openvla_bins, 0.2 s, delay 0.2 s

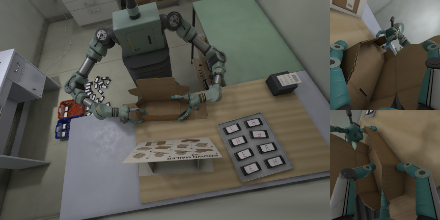R -145 25 986, 91 6 40, -38 46 80, 54, tips 0 -33 147, 32 20 147, -30 17 147. L 63 -33 951, -96 23 14, -23 -40 -89, 142, tips 0 93 140, 81 -46 140, -83 -47 139. Base. Camera 1785, -13 -42 -90

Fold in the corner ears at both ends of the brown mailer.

126 128 128 128 128 128 86 128 128 128 129 129 128 128 128 128 128 128 128 128 128 128 255 128 128 128 127 128 129 128 128 128 128 128 128
